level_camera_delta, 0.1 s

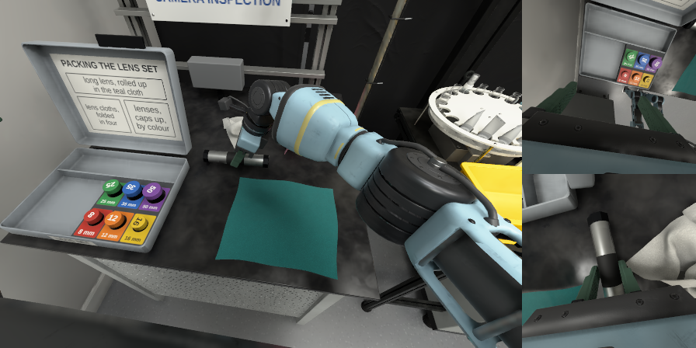R -67 433 426, -42 91 6, 13 0 99, 35. L -431 174 255, 0 100 0, 99 0 -14, 110. Base. Head 8 50. Camera 457, 0 77 64, 100 0 0

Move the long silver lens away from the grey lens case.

R500500500500500500494 B500500500
